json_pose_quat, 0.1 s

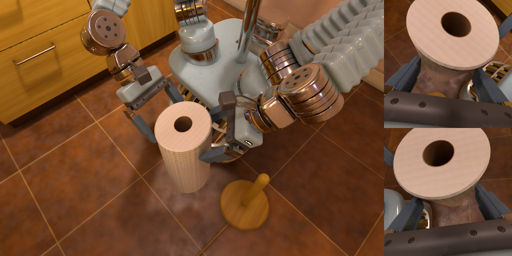R 452 153 572, -10 65 -75, 99 12 -2, 94. L 408 246 575, 42 -50 -76, -76 -65 2, 94. Camera 601 405 1018, -35 -39 -85, -74 67 0
{"right": {"position": [0.452, 0.153, 0.572], "rotation": [0.272, -0.623, -0.698, -0.225], "gripper": 0.094}, "left": {"position": [0.408, 0.246, 0.575], "rotation": [0.152, 0.853, -0.389, 0.313], "gripper": 0.094}}

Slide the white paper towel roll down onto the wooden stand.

{"right": {"position": [0.416, 0.196, 0.583], "rotation": [0.286, -0.596, -0.717, -0.221]}, "left": {"position": [0.375, 0.278, 0.586], "rotation": [0.147, 0.860, -0.373, 0.316]}}
